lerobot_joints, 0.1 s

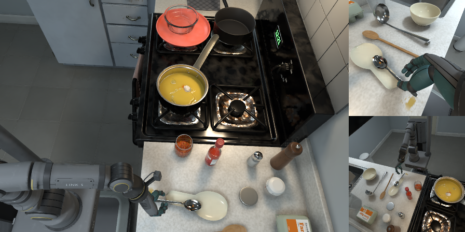R joints -1 -16 5 122 -19 48 113, 444 15 980, 47 41 -78, 15 -91 -39, 20, tips 13 23 104, 20 56 105, 6 56 106. Torso joints 431. Camera 439 -152 1833, 4 49 -87, 100 2 5
{"j1.pos": -1.2, "j2.pos": -15.9, "j3.pos": 5.1, "j4.pos": 121.7, "j5.pos": -18.9, "j6.pos": 48.4, "j7.pos": 112.9, "grip.pos": 25, "thumb_x.pos": 12.7, "thumb_y.pos": 23.5, "thumb_z.pos": 104.2, "index_x.pos": 19.6, "index_y.pos": 56.0, "index_z.pos": 105.1, "middle_x.pos": 5.6, "middle_y.pos": 56.3, "middle_z.pos": 105.7, "t1.pos": 431.4}

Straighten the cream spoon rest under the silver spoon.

{"j1.pos": 2.2, "j2.pos": -14.9, "j3.pos": 15.0, "j4.pos": 124.3, "j5.pos": -36.2, "j6.pos": 47.3, "j7.pos": 130.6, "grip.pos": 22, "thumb_x.pos": 12.9, "thumb_y.pos": 25.5, "thumb_z.pos": 103.7, "index_x.pos": 19.6, "index_y.pos": 54.0, "index_z.pos": 105.1, "middle_x.pos": 5.5, "middle_y.pos": 54.0, "middle_z.pos": 105.0, "t1.pos": 431.4}
